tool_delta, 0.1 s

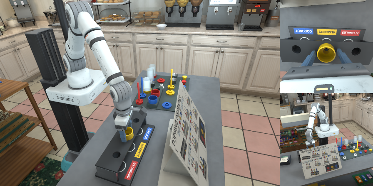R -94 579 574, 0 100 1, -23 1 -97, 74. Base. Camera 690, -3 54 84, 100 6 0

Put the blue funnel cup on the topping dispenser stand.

R501493474500500499500 B500500500
